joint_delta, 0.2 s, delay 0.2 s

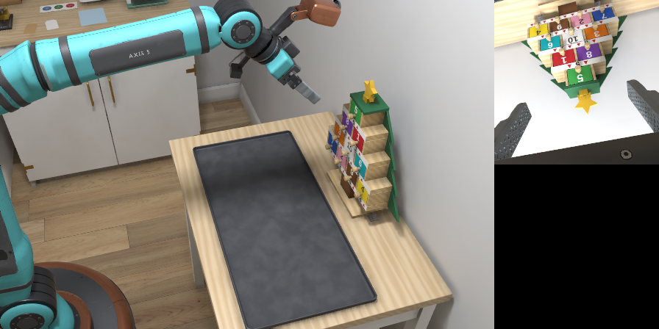R joints -7 -1 87 -2 53 2, 782 82 396, 66 6 -75, -9 100 0, 110. Camera 487 -849 1050, 13 72 -68, 98 -18 -1

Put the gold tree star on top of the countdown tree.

R500496504500503500500
